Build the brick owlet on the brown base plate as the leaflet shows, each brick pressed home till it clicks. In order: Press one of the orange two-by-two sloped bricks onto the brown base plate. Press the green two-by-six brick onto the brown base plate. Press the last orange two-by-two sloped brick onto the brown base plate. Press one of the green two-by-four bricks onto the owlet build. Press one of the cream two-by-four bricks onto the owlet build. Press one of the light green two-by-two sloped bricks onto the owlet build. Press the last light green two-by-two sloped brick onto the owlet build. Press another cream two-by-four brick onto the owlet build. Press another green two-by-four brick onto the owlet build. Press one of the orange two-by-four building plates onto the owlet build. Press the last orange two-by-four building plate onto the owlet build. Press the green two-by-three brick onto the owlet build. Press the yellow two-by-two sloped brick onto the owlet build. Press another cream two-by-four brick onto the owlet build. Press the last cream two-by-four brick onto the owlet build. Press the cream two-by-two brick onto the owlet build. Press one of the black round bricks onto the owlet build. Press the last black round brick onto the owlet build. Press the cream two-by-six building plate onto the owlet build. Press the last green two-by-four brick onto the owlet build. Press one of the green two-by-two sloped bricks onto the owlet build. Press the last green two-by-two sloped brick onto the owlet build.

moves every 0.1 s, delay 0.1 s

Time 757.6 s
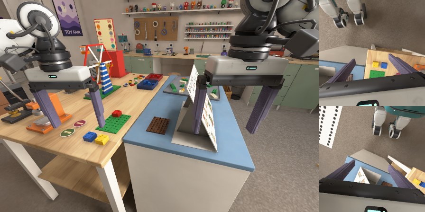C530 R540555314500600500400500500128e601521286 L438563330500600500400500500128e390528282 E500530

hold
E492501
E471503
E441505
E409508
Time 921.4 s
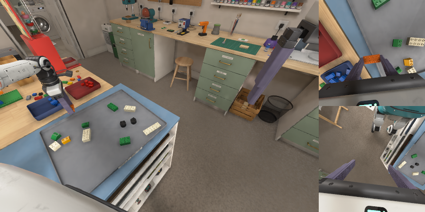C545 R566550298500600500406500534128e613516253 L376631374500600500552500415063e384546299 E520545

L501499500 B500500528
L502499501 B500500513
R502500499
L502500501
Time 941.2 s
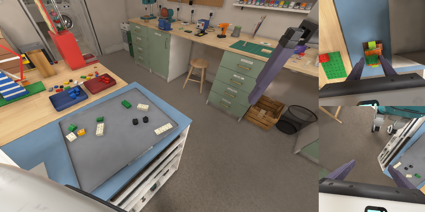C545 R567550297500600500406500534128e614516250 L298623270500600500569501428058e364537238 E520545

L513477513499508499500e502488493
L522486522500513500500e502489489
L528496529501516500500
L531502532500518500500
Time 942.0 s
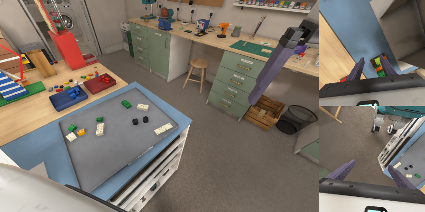C545 R567550297500600500406500534128e614516250 L317617290500600500537500407058e365529235 E520545

L532507533500518500500e498505511
L531508533500518500500
L531509533501518499500
L532509531501518499500
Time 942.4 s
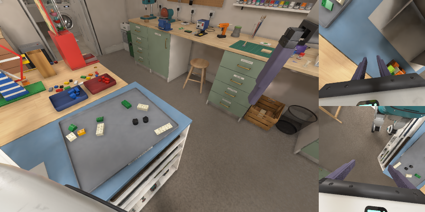C545 R567550297500600500406500534128e614516250 L331620304499600499510499400037e364530241 E520545

L534508529500518500500
L536507526500518500500
L538507524500518500500
L539506522500518500500e500507515
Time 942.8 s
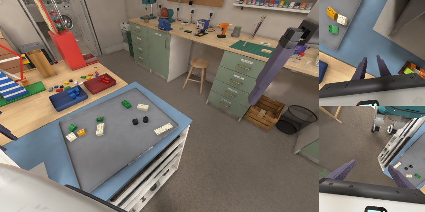C545 R567550297500600500406500534128e614516250 L346623317500600500482500402037e364531248 E520545

L540506521500518499500
L540506521500518499500
L540506521500518500500
L540506521501518500500
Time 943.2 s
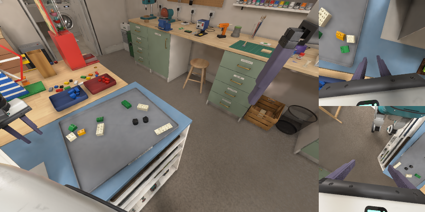C545 R567550297500600500406500534128e614516250 L362626326500600499458500409037e364534256 E520545

L539506521501518500500
L540506521500518499500
L540506521500518499500
L537506519500517500500
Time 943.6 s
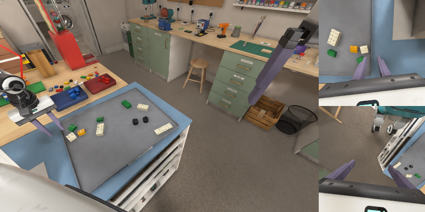C545 R567550297500600500406500534128e614516250 L382629336500600500432500427037e366537267 E520545

L533506517500515500500
L525508514500512500500
L517509509500508500500
L509507504
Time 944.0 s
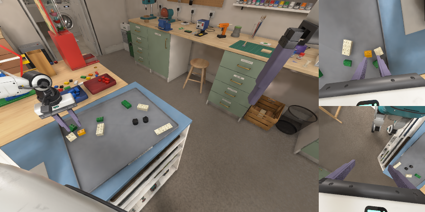C545 R567550297500600500406500534128e614516250 L395631343500600500418500442037e370540278 E520545

L503503502501501500500
L500501501
hold
hold
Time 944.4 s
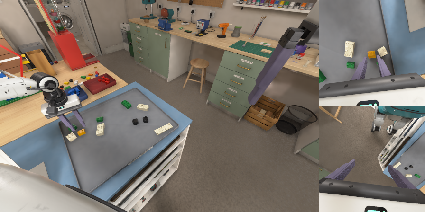C545 R567550297500600500406500534128e614516250 L398634345500600500415500447037e371541280 E520545

hold
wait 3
L499504501
L498508502
L499509502
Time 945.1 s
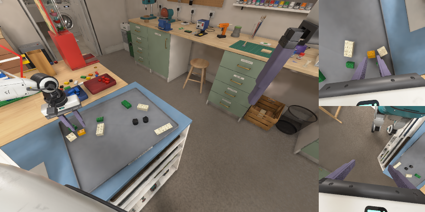C545 R567550297500600500406500534128e614516250 L398635345500600500415500447037e371541280 E520545

L500509501
L501508500
L501508499
L503507497
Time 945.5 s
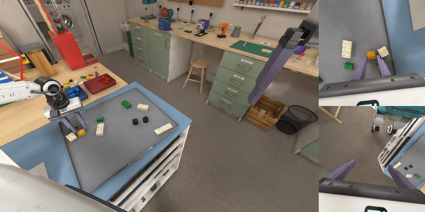C545 R567550297500600500406500534128e614516250 L398639346500600500415500447037e372542281 E520545

L505505496
L506503495
L506502495
hold
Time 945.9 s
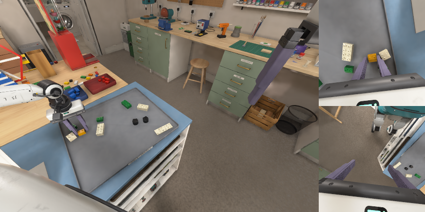C545 R567550297500600500406500534128e614516250 L400641344500600500415500447037e372542282 E520545

L501500499
hold
L500500500500500500463
hold
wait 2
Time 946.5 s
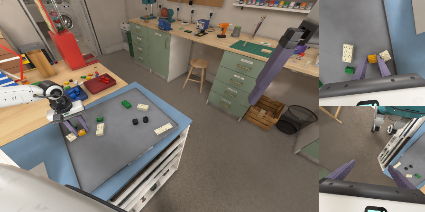C545 R567550297500600500406500534128e614516250 L401641343500600500415500447037e371542281 E520545

hold
hold
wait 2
L500494500
L499487500
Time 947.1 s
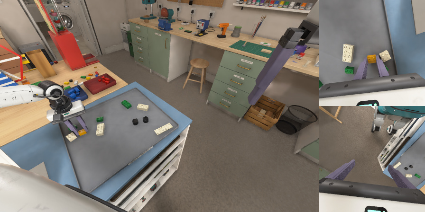C545 R567550297500600500406500534128e614516250 L401641343500600500415500447030e371542281 E520545

L495476497500496500500
L490470493499491500500
L480476488499482499500
L471487483500474499500
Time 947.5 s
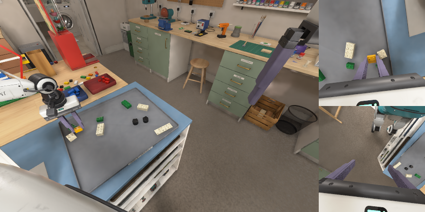C545 R567550297500600500406500534128e614516250 L398631342500600500419500442030e369540277 E520545

L466493479500471500500e490492471
L466495479499470500500e492495472
L467495480499470500500
L466496480500470500500
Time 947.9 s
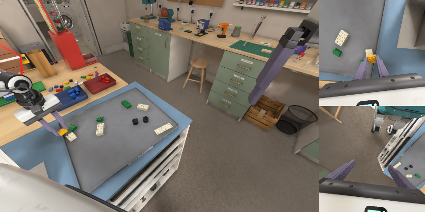C545 R567550297500600500406500534128e614516250 L385627334500600500450500413030e365536265 E520545

L466496479500470501500
L466495479500470501500
L467495480500471500500e498497476
L466496480500471500500
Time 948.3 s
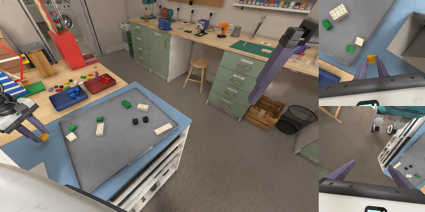C545 R567550297500600500406500534128e614516250 L370625325500600500495500400030e364532254 E520545

L466496480500470500500
L466495479499470500500
L467494479500471500500
L469495478500471501500
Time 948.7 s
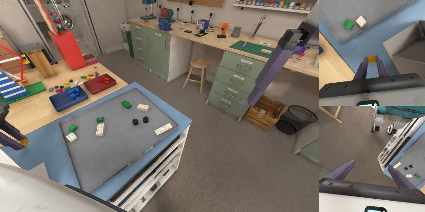C545 R567550297500600500406500534128e615516250 L357624317500600500534500406030e364532245 E520545

L470494475500470501500e502497482
L472493473500470500500e503497479
L474492471500470500500e503496481
L474492470500470500500e504494481
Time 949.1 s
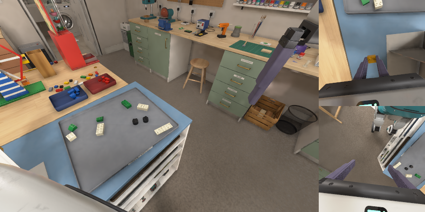C545 R567550297500600500406500534128e614516250 L341620305500600500576500435030e365529237 E520545

L474492470500471500500e504495483
L475492470499471500500e504496485
L475494470499471500500
L474496471500470501500
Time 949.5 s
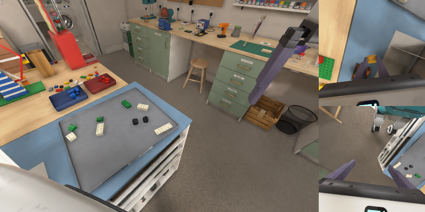C545 R567550297500600500406500534128e614516250 L330616291500600500597500476030e366527229 E520545

L474497471500470501500
L474498470500471500500
L474498470500471500500
L475498471500470501500e501502495
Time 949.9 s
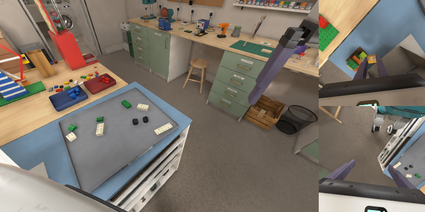C545 R567550297500600500406500534128e614516250 L319615278500600500598500521030e368526225 E520545

L477499473500472501500e500505496
L479501475500476500500
L483504481499482500500
L489507488499487501500
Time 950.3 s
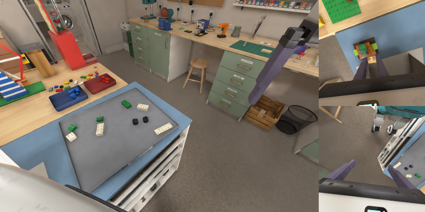C545 R567550297500600500406500534128e614516250 L308614266500600500580500560030e368528224 E520545

L494506494
L498503497500498500500
hold
hold
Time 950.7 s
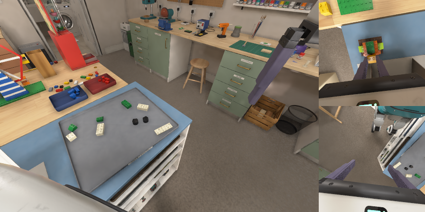C545 R567550297500600500406500534128e614516250 L305617262500600500572501569030e367529225 E520545

hold
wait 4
L499503500
L499507501
L499511501
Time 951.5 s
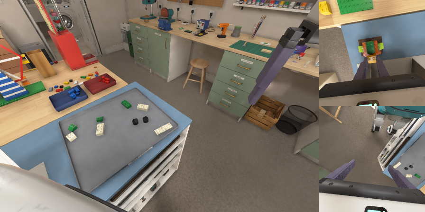C545 R567550297500600500406500534128e614516250 L305617262500600500572500569030e367529225 E520545

L499512501
L499510501
L500507501
L500504500
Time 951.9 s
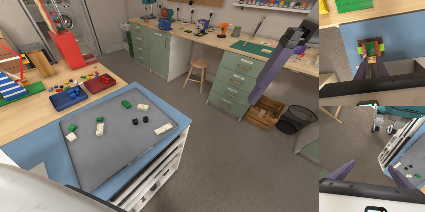C545 R567550297500600500406500534128e614516250 L305622263500600500572500569030e366532227 E520545

L500503500
L500504500
L500504500
L500505500
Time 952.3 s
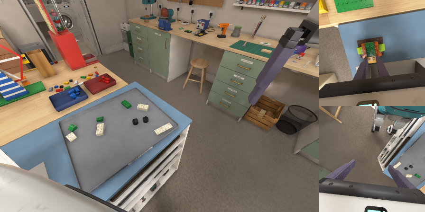C545 R567550297500600500406500534128e614516250 L305624263500600500572500569030e366533227 E520545

L500506500
hold
L500504500
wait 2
L500502500
L500500500500500500515
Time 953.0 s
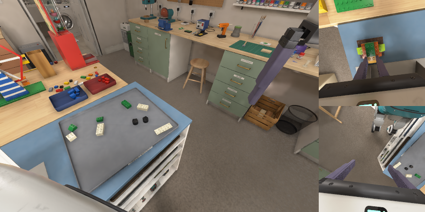C545 R567550297500600500406500534128e614516250 L304624263500600500572500569030e366533227 E520545

L500500500500500500512
hold
hold
hold
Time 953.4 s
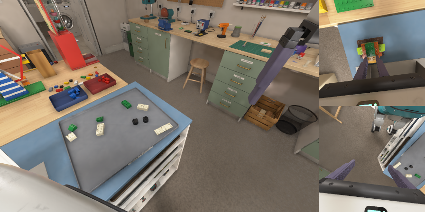C545 R567550297500600500406500534128e614516250 L305624263500600500572500569030e366533227 E520545

hold
L500499500
L500493500
L501486500
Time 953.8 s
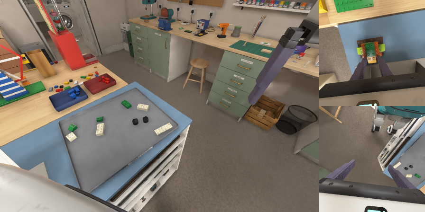C545 R567550297500600500406500534128e614516250 L305624263500600500572500569042e366533227 E520545

L504476503
L510469509
L523478520e505484492
L535493530500500499535
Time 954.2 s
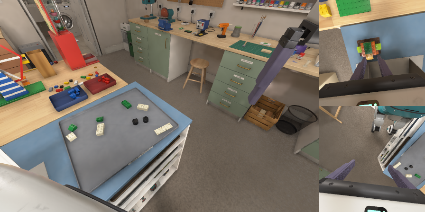C545 R567550297500600500406500534128e614516250 L308613266499600500572501569042e368527225 E520545

L541502535
L542505536
L541505536e499495507
L541505535e498497509
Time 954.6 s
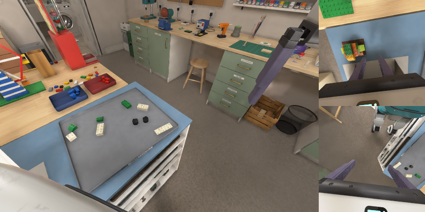C545 R567550297500600500406500534128e614516250 L326614281500600499572501569057e369521225 E520545

L541505535e497497513
L542506536e496499517
L542505536e496500519
L542505535501502500500e496502521
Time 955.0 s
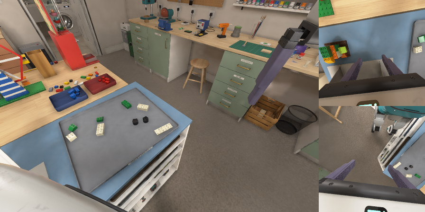C545 R567550297500600500406500534128e614516250 L344616297500600500572500569077e367520231 E520545

L543505533500505500500e495506522
L544506531500508499500e495508524
L544506531501510499500
L545505531500511500500
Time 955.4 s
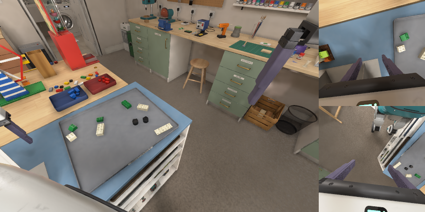C545 R567550297500600500406500534128e614516250 L363619311500600500578500562077e365522241 E520545

L545505531500511500500
L545505530500511499500
L545505530500511499500
L544505531501510500500
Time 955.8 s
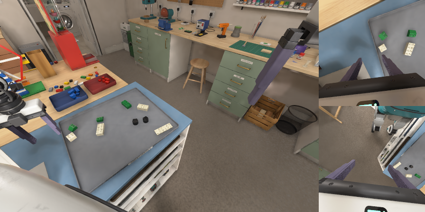C545 R567550297500600500406500534128e614516250 L383621325500600499588500548077e365527255 E520545

L544505531501510500500
L545505530500511500500
L545506530500511500500
L545505531500511500500
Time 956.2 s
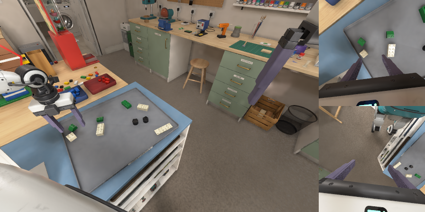C545 R567550297500600500406500534128e614516250 L403623338500600499594501533077e368536272 E520545

L545505531501511499500
L545505530501511499500
L545505530500511500500e529517539
L545505531501511500500
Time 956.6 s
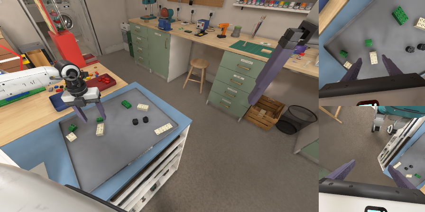C545 R567550297500600500406500534128e614516250 L423625352500600499599500517077e377547290 E520545

L545505531501510500500
L544505530501510500500
L545505530501511500500
L545505531501511500500
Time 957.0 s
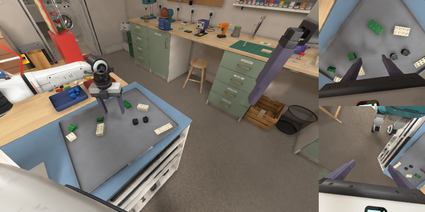C545 R567550297500600500406500534128e614516250 L443627365500600499600500501077e393553306 E520545

L545505531501511500500
L544505531501511500500
L542506529501510500500
L538506526501509500500
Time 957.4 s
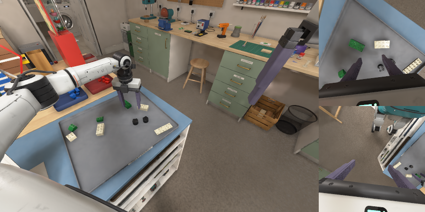C545 R567550297500600500406500534128e614516250 L463630379500600499599500484077e415556318 E520545

L528508520501507500500
L518508514501505500500
L508507508
L503504504
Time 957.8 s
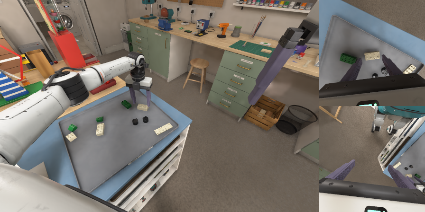C545 R567550297500600500406500534128e614516250 L473633386500600499597500475077e436556322 E520545

L500502501
hold
hold
hold
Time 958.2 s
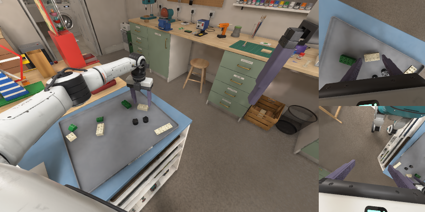C545 R567550297500600500406500534128e614516250 L474634387500600500597500475077e437557322 E520545

hold
L500506501
L500511501
L501514500
L500514500
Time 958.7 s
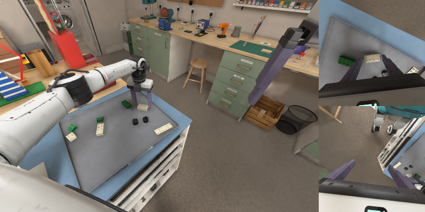C545 R567550297500600500406500534128e614516250 L474637387500600500597500475077e438557322 E520545

L500510500
L500506500
L500503500
hold
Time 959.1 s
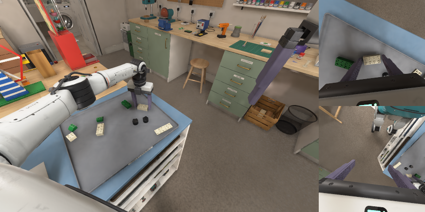C545 R567550297500600500406500534128e614516250 L474641387500600500597500475077e440559322 E520545

hold
L500500500500500500460
L500500500500500500460
L500500500500500500460
L500500500500500500460
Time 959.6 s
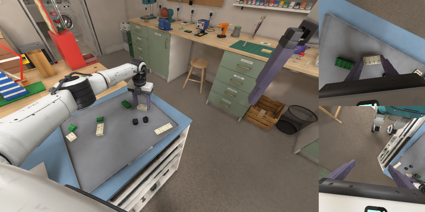C545 R567550297500600500406500534128e614516250 L474641387500600500597500475063e440559322 E520545

L500500500500500500490
L500500500500500500490
L500500500500500500490
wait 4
L500494500
L499486500
L494476497500501500500
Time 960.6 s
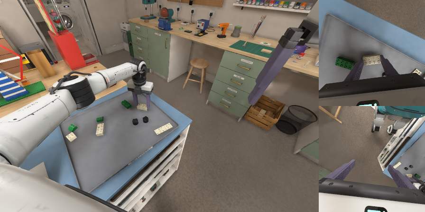C545 R567550297500600500406500534128e614516250 L474639387500600500597500475062e440559322 E520545

L486470492
L471477484500502499500
L459488477499504499500
L453495473499504500500
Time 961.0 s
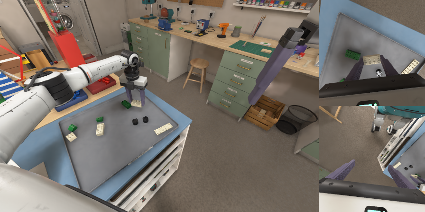C545 R567550297500600500406500534128e614516250 L467629383500600501596500473062e425555321 E520545

L453496473499504500500
L453497473499504500500
L452497473498504500500
L452497473498504500500
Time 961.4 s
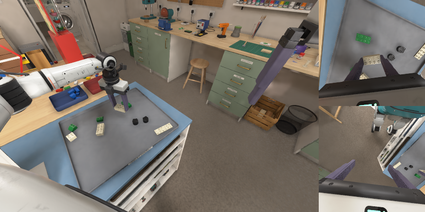C545 R567550297500600500406500534128e614516250 L445627370500600501594500466062e401554312 E520545

L453497473499503500500
L453497474499503500500
L453496474499504500500
L453496474500504500500
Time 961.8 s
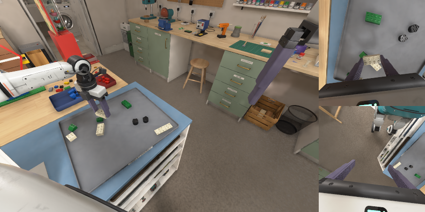C545 R567550297500600500406500534128e614516250 L426625360500600500592500462062e384550298 E520545

L453497474500504500500
L453497474499504500500
L453496473499504500500
L454496473499504500500
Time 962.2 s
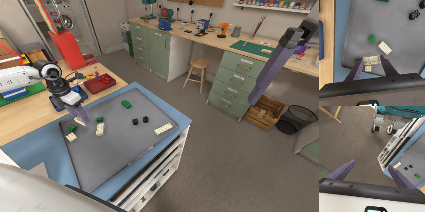C545 R567550297500600500406500534128e614516250 L405624349500600500590500456062e372542282 E520545

L454496474500503500500
L454496474500503500500
L454496472500504501500e492486466
L455496470499504501500e494487465
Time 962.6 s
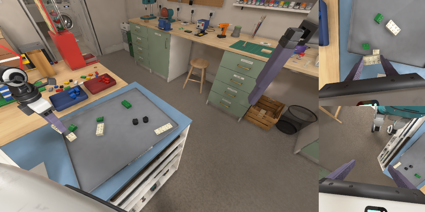C545 R567550297500600500406500534128e614516250 L385622337501600500587500451062e366533267 E520545

L457496468499504500500
L458496466499504500500
L459495466500503500500
L459495466500503501500
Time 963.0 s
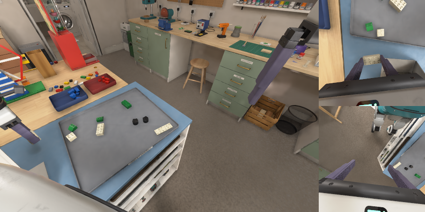C545 R567550297500600500406500534128e614516250 L363620321500600500584500445062e365527252 E520545

L458495466500504501500
L458495466500504500500e502496475
L459495466499504500500e502500477
L459495466499504500500
